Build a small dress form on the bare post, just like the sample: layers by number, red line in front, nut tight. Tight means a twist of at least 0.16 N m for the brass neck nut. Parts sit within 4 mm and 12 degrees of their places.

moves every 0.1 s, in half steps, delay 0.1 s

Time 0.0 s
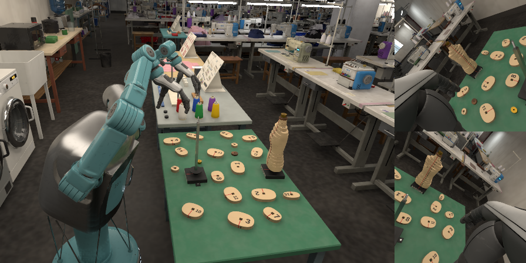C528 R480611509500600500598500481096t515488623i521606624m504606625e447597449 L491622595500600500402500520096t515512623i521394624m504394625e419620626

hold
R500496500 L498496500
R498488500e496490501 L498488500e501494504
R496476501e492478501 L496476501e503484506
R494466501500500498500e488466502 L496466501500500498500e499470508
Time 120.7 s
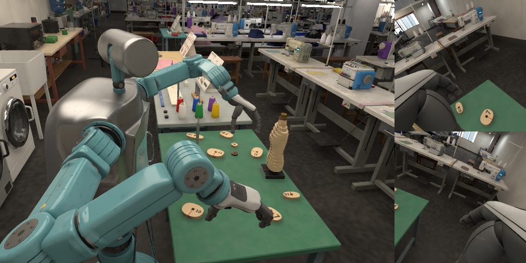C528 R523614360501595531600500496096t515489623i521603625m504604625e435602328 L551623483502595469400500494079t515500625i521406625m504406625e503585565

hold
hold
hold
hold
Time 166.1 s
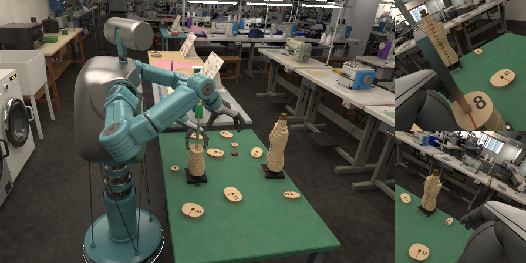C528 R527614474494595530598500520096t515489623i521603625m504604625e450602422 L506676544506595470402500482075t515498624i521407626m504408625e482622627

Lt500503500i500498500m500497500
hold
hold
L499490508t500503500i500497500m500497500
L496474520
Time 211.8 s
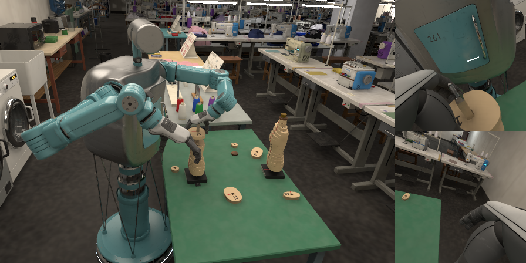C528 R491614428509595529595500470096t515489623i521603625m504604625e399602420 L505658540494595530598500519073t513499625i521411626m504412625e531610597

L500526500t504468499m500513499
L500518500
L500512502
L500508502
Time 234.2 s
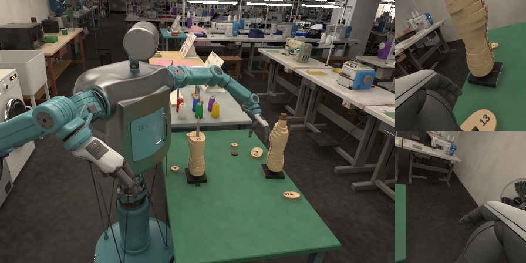C528 R456614392517595525583500444096t515489623i521603625m504604625e366601410 L596696605483595474416500555083t515502624i521404626m504404625e526614627

L503558506500472500500
L499548504500476500500
L500528502
L500510500500494498500
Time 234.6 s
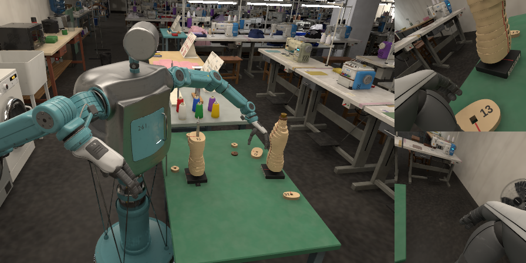C528 R456614392517595525583500444096t515489623i521603625m504604625e366601410 L597707606488595471407500537083t515502624i521404626m504404625e524620627

hold
L500500500
hold
L502504500
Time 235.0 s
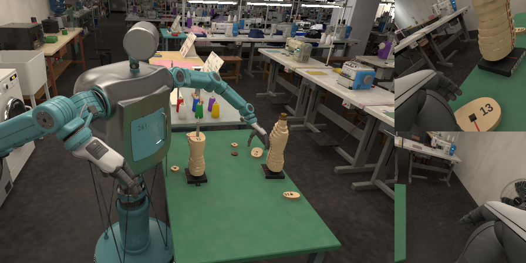C528 R456614392517595525583500444096t515489623i521603625m504604625e366601410 L597708606489595471407500536083t515502624i521404626m504404625e524620627

L508514499
L508524497500502500500
L506530497e502540482
L502530500t500494500i500504500m500505500e498538486
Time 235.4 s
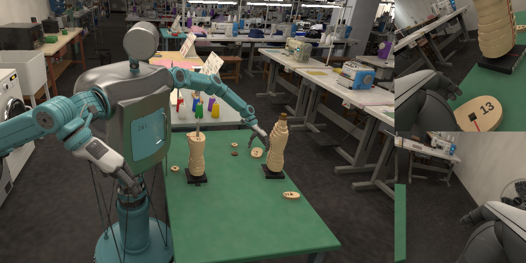C528 R456614392517595525583500444096t515489623i521603625m504604625e366602410 L598712605489595471407500537083t515502624i521404626m504404625e525625624

L500526502e498530488
L500514500i500504500m500505500e499516492
Lt500497500i500501500m500501500e499506496
Lt500492500i500504500m500503500
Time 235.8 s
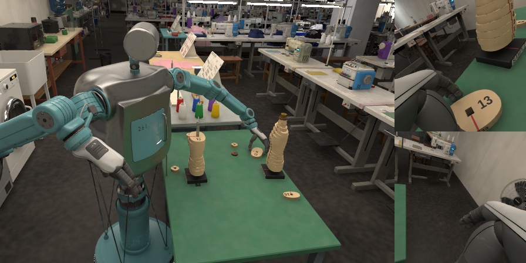C528 R456614392517595525583500444096t515489623i521603625m504604625e366602410 L598715606489595471407500537073t515497624i521408626m504409625e525630622

L500502500t499500500i500501500m500501500
L500502500t500496500i500503500m500505500
Lt500495500i500504500m500505500
Lt500495500m500505500
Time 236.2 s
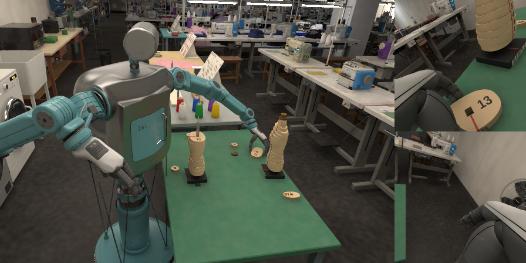C528 R456614392517595525583500444096t515489623i521603625m504604625e366602410 L598716606489595471407501537065t515492624i521412626m504412625e525630622

Lt500495500i500504500m500505500
Lt500501500i500499500m500505500
Lt500497500i500502500m500501500
Lt501483499i500510500m500504500
Lt502470495i500518498m500508499
Lt502466493i500521497m500511498
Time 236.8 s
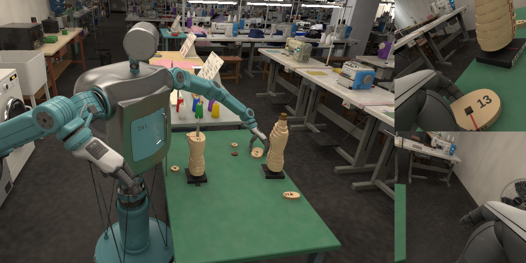C528 R456614392517595525583500444096t515489623i521603625m504604625e366602410 L598716606489595471407501537058t515488624i521415626m504415625e525630622

Lt502468493
Lt502467492i499523497m500514498
Lm500513498
hold
L500498500
L500480500
L500456500
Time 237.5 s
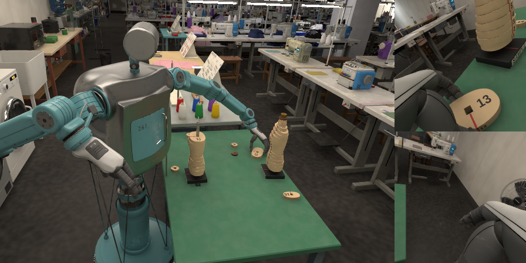C528 R456614392517595525583500444096t515489623i521603625m504604625e366602410 L598715606489595471407500537057t515487624i521415625m504415625e524628623

L500430500e487442539
L500410498500498502500e483430540
L501396494
L501390492500498500500
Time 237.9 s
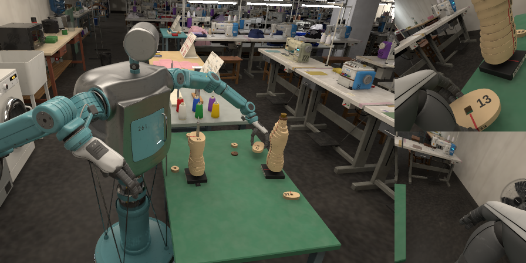C528 R457614392517595525583500444096t515489623i521603625m504604625e366602410 L598700605489595471407500536057t515487624i521415625m504415625e522614631

L497390490
Re500502500 L498388488e489404511
L494388483498498502500e481418510
L492390481e470428510
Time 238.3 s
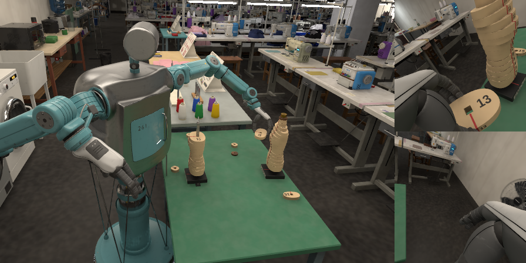C528 R456614392517595525583500444096t515489623i521603625m504604625e366602410 L598677603489595471406500535057t515487624i521415625m504415625e519593634

L489392478500498500500e466440512
L487392476500498500500e467442508
L481396471e465442504
L478396465500498502500e466442500
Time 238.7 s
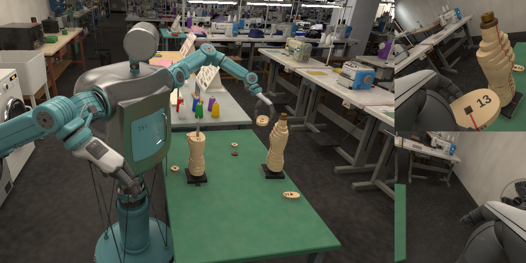C528 R456614392517595525583500444096t515489623i521603625m504604625e366602410 L595654598490595471406500533057t515487624i521415625m504415625e512580635

L475400461500498500500
L473404460498498500500
L473416462498498500500
L474428464
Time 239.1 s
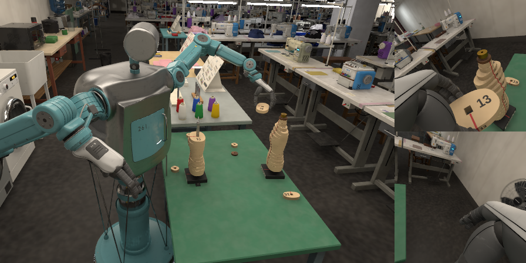C528 R456614392517595525583500444096t515489623i521603625m504604625e366602410 L590634590491595471405500532057t515487624i521415625m504415625e505568634

L477444471500498502500
L483458478
L490476487e491478491
L497490496
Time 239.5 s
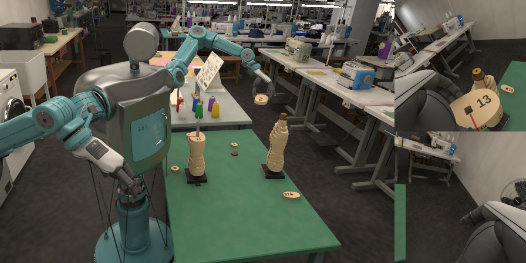C528 R456614392517595525583500444096t515489623i521603625m504604625e366602410 L585623585490595471405500531057t515487624i521415625m504415625e501561632

L500498500
hold
hold
B497500503
B487499512
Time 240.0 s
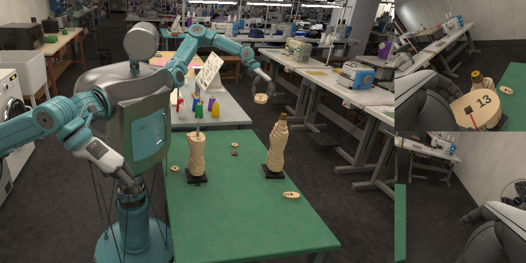C528 R457614392517595525583500444096t515489623i521603625m504604625e366602410 L585622585490595471405500531057t515487624i521415625m504415625e501561632

B473497525
Lt504467492 B459494539
B449493549
B444492554
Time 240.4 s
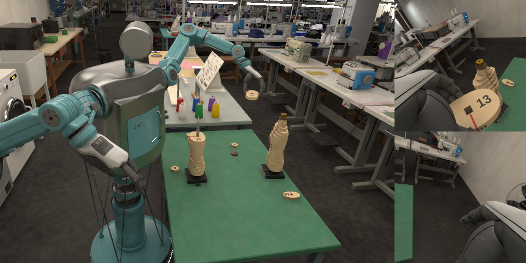C528 R457614401515595527587500451096t515489623i521603625m504604625e365602411 L568622605493595470402500522057t515487624i521415625m504415625e475561646

B443492554
B447493551
B455494543
B467495532
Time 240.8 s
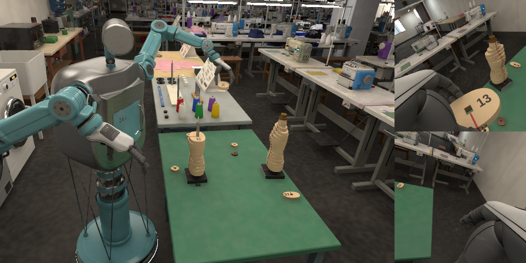C528 R455614418510595529594500466096t515489623i521603625m504604625e363602413 L533622637498595469400500506057t516487624i521415625m504415625e436561662

B482497518
hold
Lt501467492
hold
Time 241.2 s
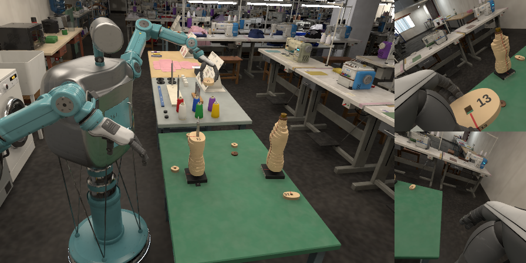C528 R455614422509595529595500470096t515489623i521603625m504604625e363602413 L522622644500595469400500502057t516487624i521415625m504415625e428561664

hold
hold
hold
hold
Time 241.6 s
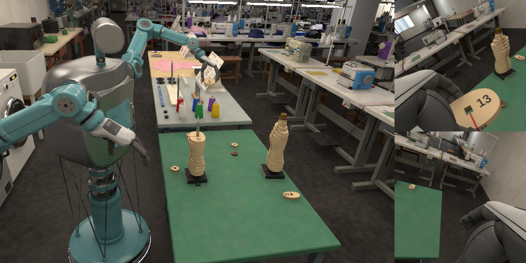C528 R455614422509595529595500470096t515489623i521603625m504604625e363602413 L522622644499595469400500502057t515487624i521415625m504415625e428561664

L496476498500498500500e490498499
L489454493e480492497
L471438478500496500500e462484495
L455438460500494500500e448486495
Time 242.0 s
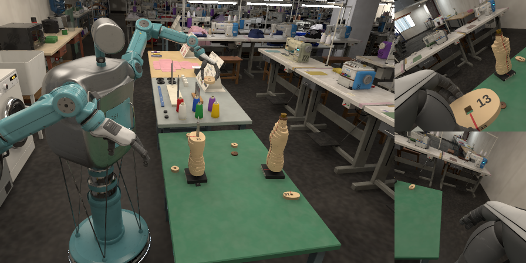C528 R455614422509595529595500470096t515489623i521603625m504604625e363602413 L521616643500595469400500501057t515487624i521415625m504415625e424559664

L443452438500494500500e442492495
L440470420500494500500e446496495
L443486406500492502500e460498495
L452498401500492502500e480498497
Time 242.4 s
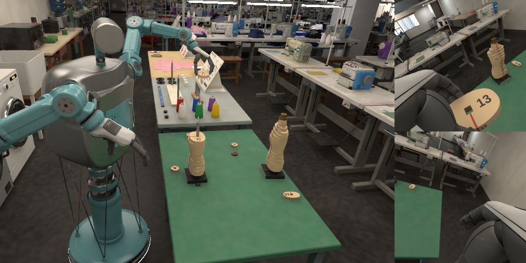C528 R455614422509595529595500470096t515489623i521603625m504604625e363602413 L509607629502595469400500496057t515487624i521415625m504415625e413557662

L463508397500494502500e504498499
L473514392498494500500e526496499
L484520391498492500500e547484492
L489522392498492500500e567476482
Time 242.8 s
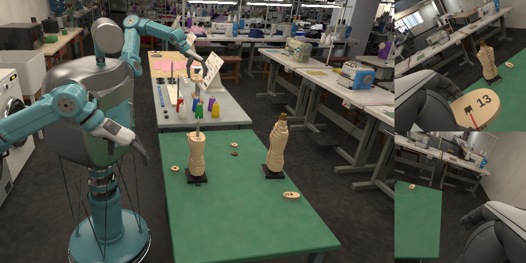C528 R455614422509595529595500470096t515489623i521603625m504604625e363602413 L502609607503595470400500491057t515487624i521415625m504415625e418555661

L496526391498492500500e584470470
L502532391498494500500e600472460
L507536394498494500500e611478450
L511538401498492500500e614484440
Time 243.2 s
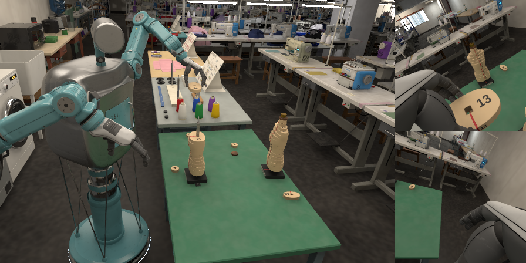C528 R455614422509595529595500470096t515489623i521603625m504604625e363602413 L501615585505595471401500486057t515487624i521415625m504415625e438549652

L509540412e605494439
L507540426496494501500e590504443
L503540448e572514457
L498536466e554518471
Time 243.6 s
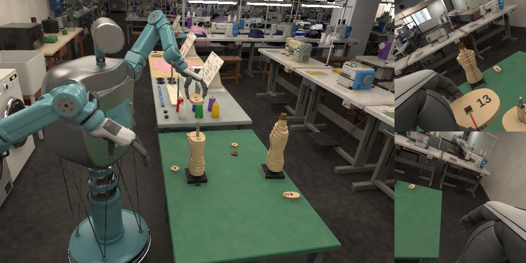C528 R455614422509595529595500470096t515489623i521603625m504604625e363602413 L502623567506595470402500481057t515487624i521415625m504415625e457548640

L496522483498498500500e532514486
hold
hold
hold
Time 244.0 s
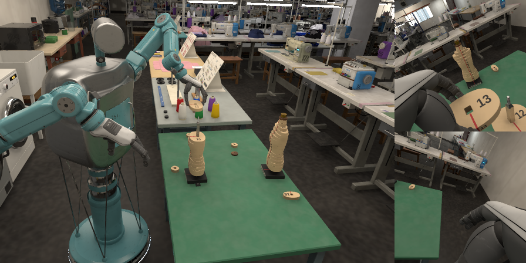C528 R455614422509595529595500470096t515489623i521603625m504604625e363602413 L502627564506595469402500480057t515487624i521415625m504415625e461550638

hold
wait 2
L502498500
hold
hold
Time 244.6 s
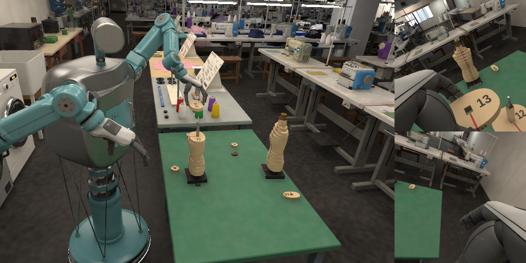C528 R455614422509595529595500470096t515489623i521603625m504604625e363602413 L502627564506595469402500480057t515487624i521415625m504415625e461550639

hold
L508502471e525506475
L514502439500502500500e550512452
L516504423502504500500e560518439
L515504425e558524443
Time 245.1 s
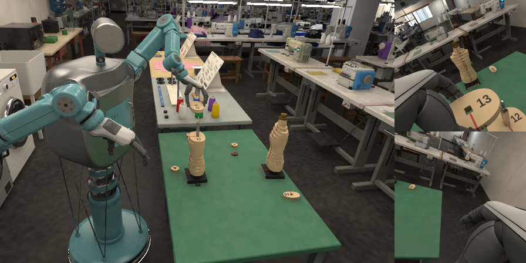C528 R455614422509595529595500470096t515489623i521603625m504604625e363602413 L504627556506595469402500481057t515487624i521415625m504415625e469552630

L511506443498502500500e546528457
L509506461e534528474
L505510478e526526487
L501516490t501467492e521524493
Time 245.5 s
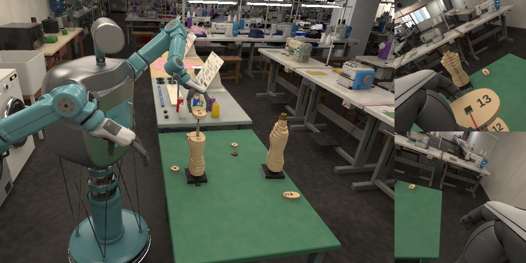C528 R455614422509595529595500470096t515489623i521603625m504604625e363602413 L506629546505595469402499482057t515487624i521415625m504415625e477558624

L501524496e522530499
L500534500e526540501
L500538500e526544501
L500538502e518532498
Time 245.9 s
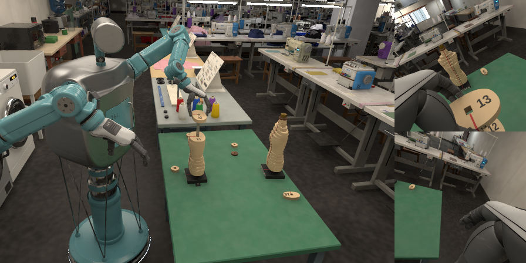C528 R455614422509595529595500470096t515489623i521603625m504604625e363602413 L507634545505595469402500482057t514487624i521415625m504415625e482565624

L500538500e515524494
L500540500e513520490
L500552500e518528486
L500562500e522538487
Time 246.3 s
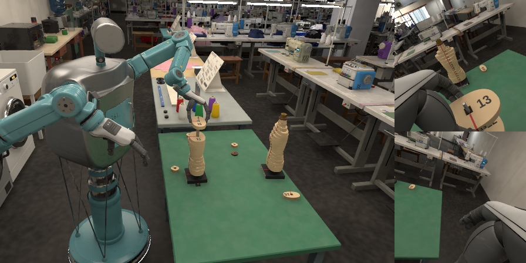C528 R455614422509595529595500470096t515489623i521603625m504604625e363602413 L506642545505595469402500482057t514488624i521416625m504415625e485570622

L500560500e520536486
L500546500
L500532500
L500520500
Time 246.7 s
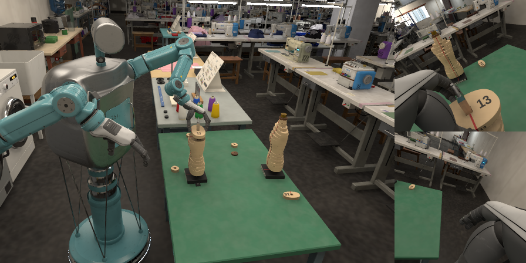C528 R455614422509595529595500470096t515489623i521603625m504604625e363602413 L506654545505595469402500482057t514488624i521416625m504415625e488576619

L500514500
L500510500
hold
hold
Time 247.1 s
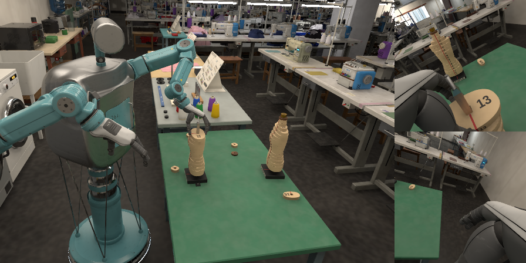C528 R455614422509595529595500470096t515489623i521603625m504604625e363602413 L506656545506595469402500482057t514488624i521416625m504415625e489577619

hold
Lt502483498i499511499m500506499
Lt500499500i500500501m500501500
Lt500501500i500499500m500499500
L500504500t500501500i500498500m500498500
Lt500501500i500498500m500498500
Lt500502500i500498500m500497500
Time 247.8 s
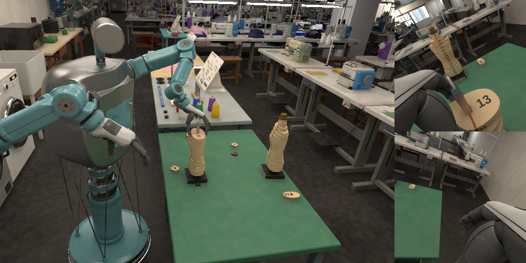C528 R455614422509595529595500470096t515489623i521603625m504604625e363602413 L506657545505595469402500482062t514490624i521413626m504413625e489578618

Lt501511500i500492500m500492500
Lt501513500i500489500m500489501
Lt501510500i500492500m500493500
Lt501504500i500499500m500498500
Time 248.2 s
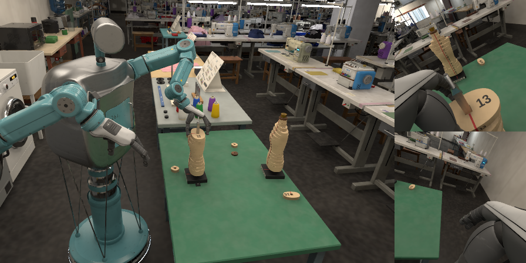C528 R455614422509595529595500470096t515489623i521603625m504604625e363602413 L506657545505595469402500482084t515502624i521402626m504403626e489578618

L499490508
L497474520t500499500m500501500
L493460537500504500500t500499500
L491454555500510500500
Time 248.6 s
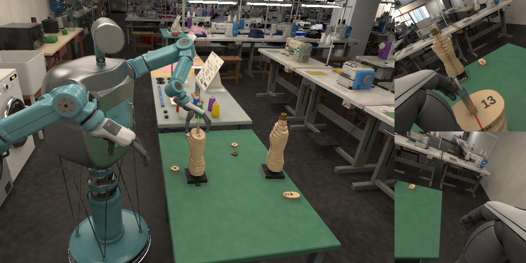C528 R455614422509595529595500470096t515489623i521603625m504604625e363602413 L506652549505595469402500483082t515502624i521405626m504404625e486575624

L490454565500520500500
L488458567502530500500
L486460567502536500500t500495500i500503500m500505500
L486460567500540500500
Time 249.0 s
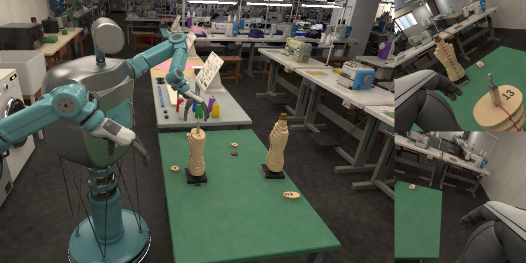C528 R455614422509595529595500470096t515489623i521603625m504604625e363602413 L503643563499595469400500502080t515501625i521405626m504405625e473575647

L483462568500540500500
L481466568500540500500t499500500i500498500m500501500
L479472568502540502500t500495500i500502500m500502500
L479480568502540502500t500500499i500500499m500501500
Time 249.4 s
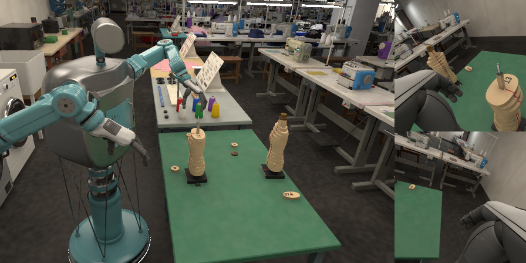C528 R455614422509595529595500470096t515489623i521603625m504604625e363602413 L499636577491595470405500530074t515497625i521406626m504409625e454591667

L479494570502540500500t501500500i500503500
L477510572500540500500t500502500i500501500e435610522
L477528568500540500500
L482544564502540500500
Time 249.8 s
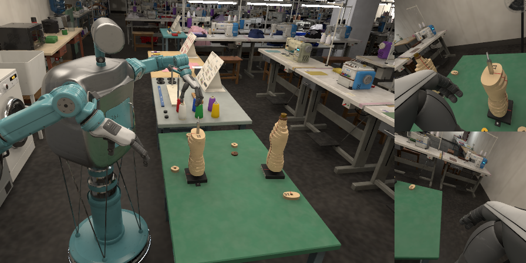C528 R455614422509595529595500470096t515489623i521603625m504604625e363602413 L494637591483595473417501556072t515497624i521409626m504410625e440614673

L487554557504540501500
L490562549504540501500
L492566543502540500500
L493568539502540500500
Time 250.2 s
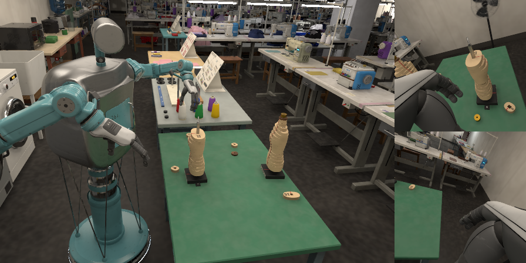C528 R455614422509595529595500470096t515489623i521603625m504604625e363602413 L491649602476595479436501577072t515497624i521409626m504410625e433623672

L495570536502540500500
L498572534502538500500
L498572530502538500500
L498572528500540500500
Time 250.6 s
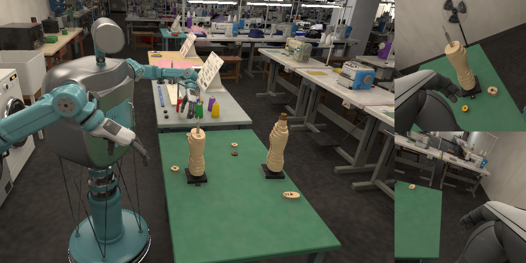C528 R455614422509595529595500470096t515489623i521603625m504604625e363602413 L490664609471595487460500592072t515497624i521409626m504410625e435623672

L499572526500540500500
L501574524500540498500
L501574524500538498500e542498487
L501576524502538498500
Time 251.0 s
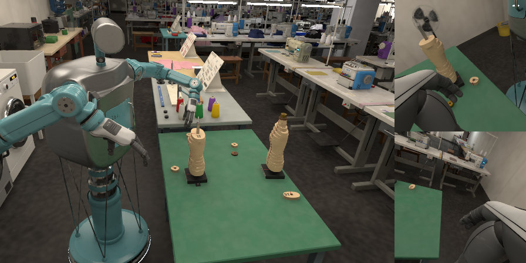C528 R455614422509595529595500470096t515489623i521603625m504604625e363602413 L490679614469595496487500599072t515497624i521409626m504410625e443619671

L499578520502538500500
L500578516500540500500
L498576512500538500500
L499574510502538500500
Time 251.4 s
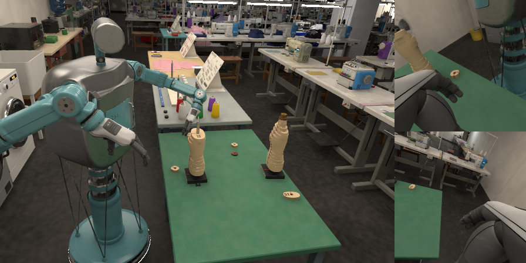C528 R455614422509595529595500470096t515489623i521603625m504604625e363602413 L490696618469595504515501599072t515497624i521409626m504410625e448634663

L499568508502534500500
L499556504500528498500
L500538500500520498500
hold
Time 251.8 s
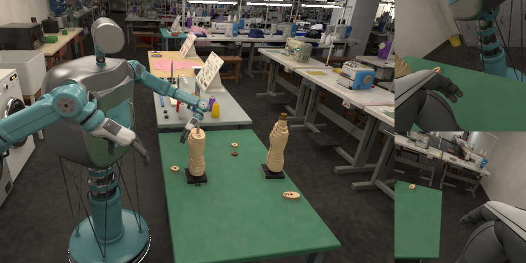C528 R455614422509595529595500470096t515489623i521603625m504604625e363602413 L490707620471595511535500594072t515497624i521409626m504410625e452642656

hold
hold
B502504500
B505516500
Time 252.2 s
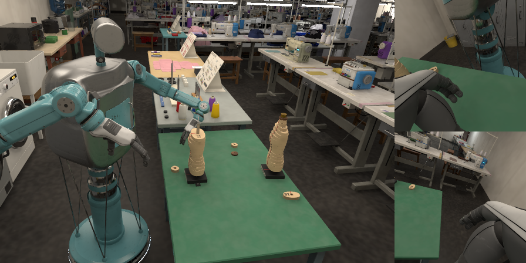C528 R455614422509595529595500470096t515489623i521603625m504604625e363602414 L490708620472595511536500593072t515497624i521409626m504410625e453642656

B508531500
B511544500
B513550500
B513549499
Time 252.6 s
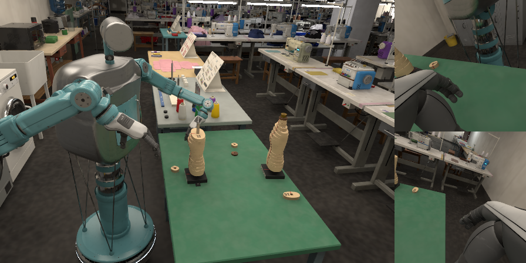C528 R464614437509595529595500470096t515489623i521603625m504604625e372602429 L500708635472595511536500593072t515497624i521409626m504410625e462642671

B510540499
B507527500
L496498498 B503511500
hold
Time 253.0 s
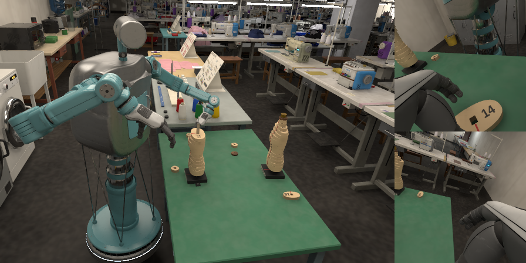C528 R472614449509595529595500470096t515489623i521603625m504604625e379602440 L507708646471595511536500593072t515497624i521409626m504410625e469642682

hold
hold
hold
hold
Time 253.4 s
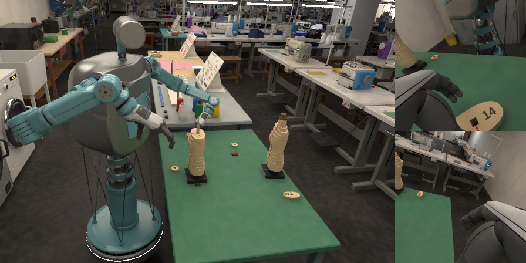C528 R471614448509595529595500470096t515489623i521603625m504604625e379602439 L507708645471595511536500593072t515497624i521409626m504410625e469642681

hold
L500510500500502500500
L502520502
L502528502
